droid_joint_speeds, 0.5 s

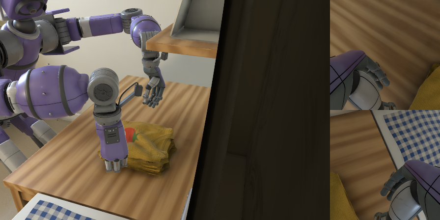R joints 123 40 -84 72 87 -93 83, 601 -208 121, -34 48 -81, 53 -62 -59, 32, tips 15 23 124, 21 71 125, 4 70 125, -12 71 121. L joints 134 37 -99 93 96 -86 129, 548 100 122, -14 -57 -81, -26 -77 58, 32, tips 15 -23 124, 21 -70 125, 4 -71 125, -12 -71 122. Torso joints 324. Base. Camera 933 -708 592, -32 81 -49, 92 38 3

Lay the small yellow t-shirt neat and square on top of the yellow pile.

[-0.11, -0.22, 0.08, -0.53, 0.11, 0.06, 0.14, 0.67, 0.000, 0.000, 0.000, 0.000, 0.000, 0.000, 0.000, 0.000, 0.000, 0.000, 0.000, 0.000, -0.17, -0.01, 0.07, -0.25, 0.04, 0.20, 0.18, 0.66, 0.000, 0.000, 0.000, 0.000, 0.000, 0.000, 0.000, 0.000, 0.000, 0.000, 0.000, 0.000, 0.000, 0.000, 0.000, 0.000]
